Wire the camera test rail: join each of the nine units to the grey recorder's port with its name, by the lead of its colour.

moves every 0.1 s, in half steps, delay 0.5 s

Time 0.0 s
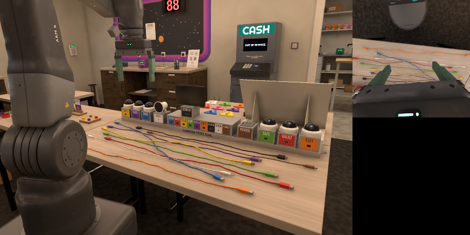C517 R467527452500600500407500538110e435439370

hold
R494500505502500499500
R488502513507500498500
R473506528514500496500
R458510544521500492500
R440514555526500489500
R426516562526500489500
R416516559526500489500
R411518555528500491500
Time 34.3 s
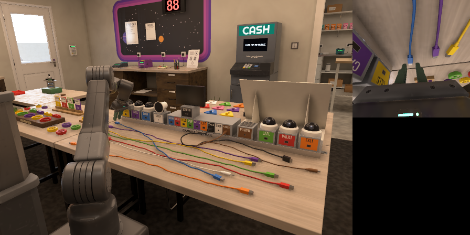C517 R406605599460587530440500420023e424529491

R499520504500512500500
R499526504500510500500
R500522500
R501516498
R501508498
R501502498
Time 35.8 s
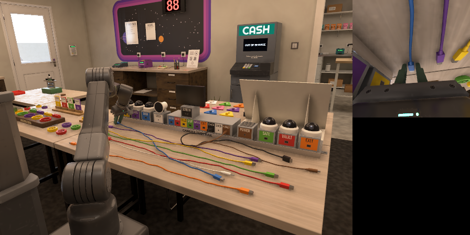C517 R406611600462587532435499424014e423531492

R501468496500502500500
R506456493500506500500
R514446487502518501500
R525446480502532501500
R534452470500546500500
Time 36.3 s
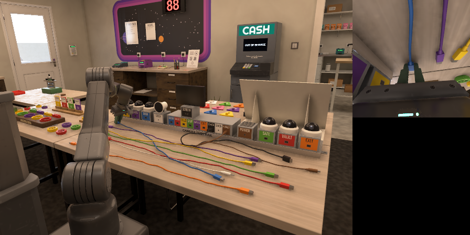C517 R406610600462587532435499424014e423530492

R544464465498554499500
R549476460500558500500
R552486459501560498500
R552492457501562498500
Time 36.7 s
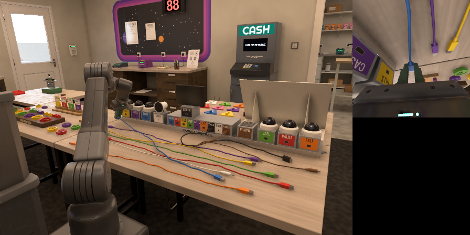C517 R409600598466587537426500433014e424522486

R553494455500562500500
R555496454500560500500
R559498457500560500500
R561504464500560500500
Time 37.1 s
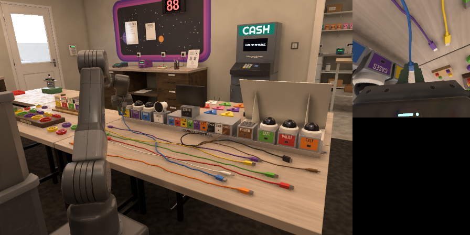C517 R419595590485587547405500469014e424511475

R563508471500560500500
R561516485500554500500
R556522500500544500500
R544522513500528500500
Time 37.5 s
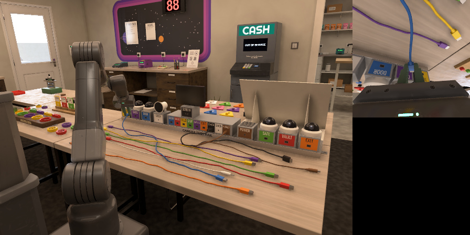C517 R430594581507587549401500514014e424506467

R528518519501512498500
R516512515501504498500
R510508509
hold
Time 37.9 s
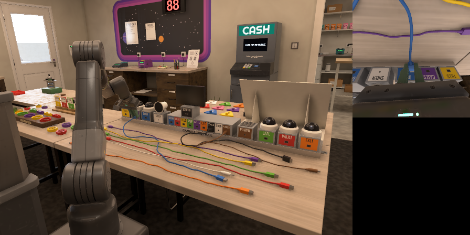C517 R443598578525587543413500550014e425507469

R500498500
hold
hold
hold
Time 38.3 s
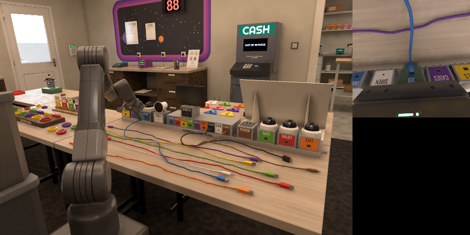C517 R447601581528587541417501555014e426511474

R504498501501500502500
R505498506
R507498506
R507498506
R508498507
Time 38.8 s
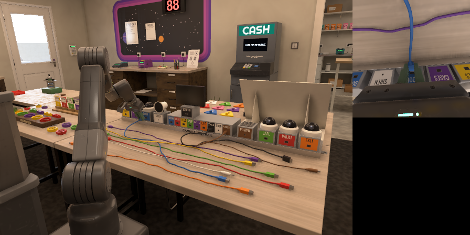C517 R447601581528587542417501555014e426511474

R508498509
R508498509
R507498510
R507498510
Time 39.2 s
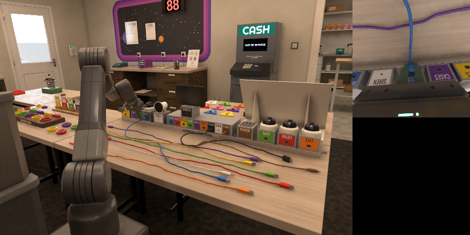C517 R448601583527587542417500555014e426512475

R509498511
R509498513
R509498511
R507498510
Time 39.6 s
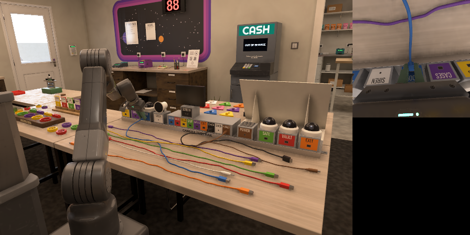C517 R450601585527587542417500555014e427513477

hold
R505498506
R502498501
R499498498
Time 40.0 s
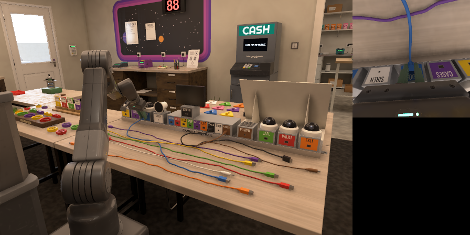C517 R450601586527587541417500555014e427514478

R499498496
R499498496
hold
hold
R499498496500500500510
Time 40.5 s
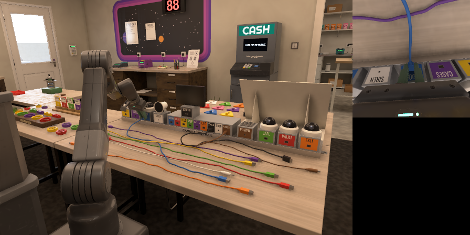C517 R450601586527587541417500555014e427514478

R499498496500500500509
hold
hold
hold
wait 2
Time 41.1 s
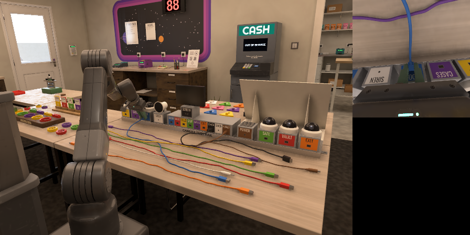C517 R450601586527586542417499555014e427513477

hold
R498486491
R495472482
R495454461500502500500
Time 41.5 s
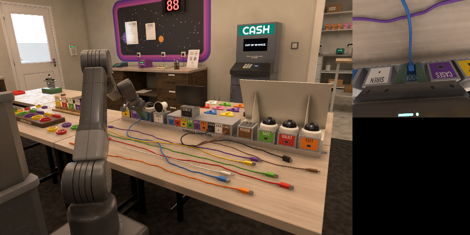C517 R450601586527587542417500555023e427513477

R503444438500506500500
R526450412500516500500
R548466395500524500500
R562484389500530500500
R569496387500534500500
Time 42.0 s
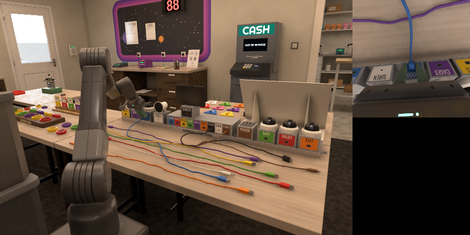C517 R449596582528587542417500556023e427509473

R571500387498536499500
R573500388498536499500
R572500390500534500500
R571500387500534500500
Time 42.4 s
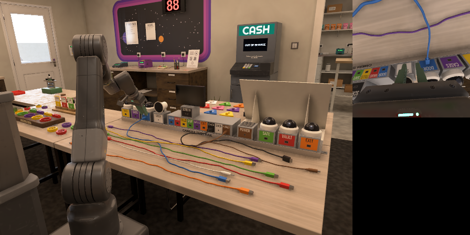C517 R458589561534586537427499568023e430498457

R571500387498534499500
R571500387498536499500
R570500389500536500500
R568500389500534500500
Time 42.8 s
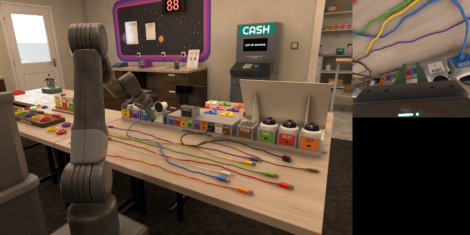C517 R473589538542587527446499584023e434492444

R568500389498534499500
R568500389498536499500
R570502389498536499500
R568500389500534500500
